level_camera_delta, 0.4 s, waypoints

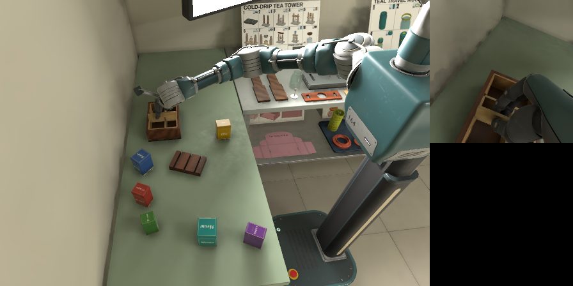R -231 703 790, -33 94 -1, -9 -2 100, 0, tips 15 39 124, 24 54 125, 6 55 125, -10 43 56, -22 42 51. Base. Camera 787, 0 74 67, 100 0 0

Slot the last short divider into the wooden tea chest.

R499510500500500500499t502512495i498494498m500495498r500500500l501500500
